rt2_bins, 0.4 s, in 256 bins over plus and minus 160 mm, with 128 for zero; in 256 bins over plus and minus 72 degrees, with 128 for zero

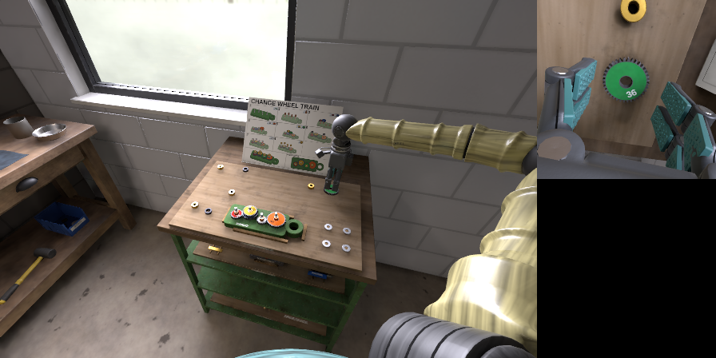R 625 -622 66, 0 0 -100, 63 -78 0, 73. Base. Head -29 40. Camera 125 -50 676, 67 -37 -64, -49 -87 0

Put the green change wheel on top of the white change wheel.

0 128 129 128 128 128 128 89 128 128 128 128 128
